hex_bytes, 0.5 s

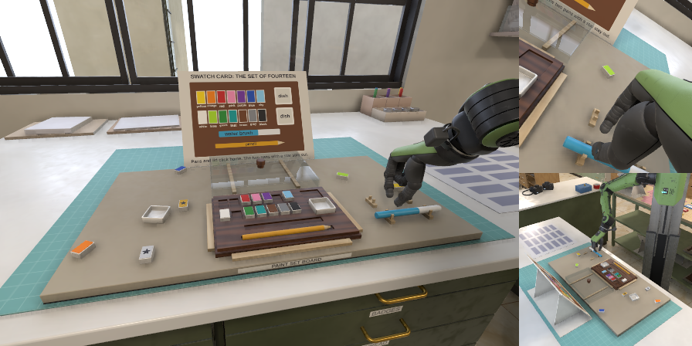R 275 263 439, -8 100 2, -12 -3 99, 5, tips 15 33 124, 16 62 124, 7 43 73, -10 40 65. Camera 337, 1 44 90, 100 -1 0

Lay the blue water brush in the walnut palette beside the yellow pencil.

6727E493389C8DA734DE8800800800800800800800800800800800800
